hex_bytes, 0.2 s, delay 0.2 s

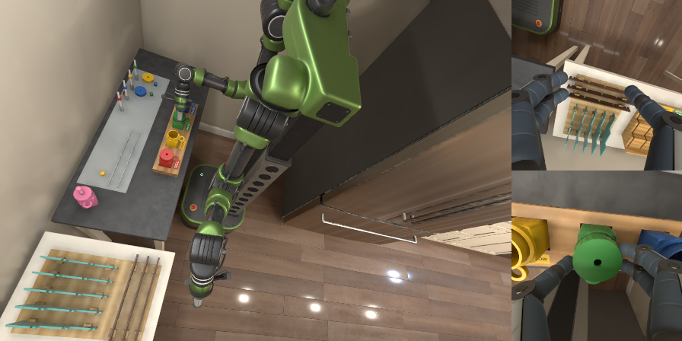R -38 1051 769, -2 100 6, -8 -6 99, 52, tips 0 -35 145, 12 34 147, -12 34 146. L 99 861 10, 0 100 0, 9 0 -100, 70, tips 0 44 146, 12 -43 147, -12 -43 147. Base. Camera 2012, 30 85 43, 94 -33 0

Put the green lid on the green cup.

8058018037E47C5C65B3880080080080080080080080080080080080080080080071C800800800800800800800800800800800800
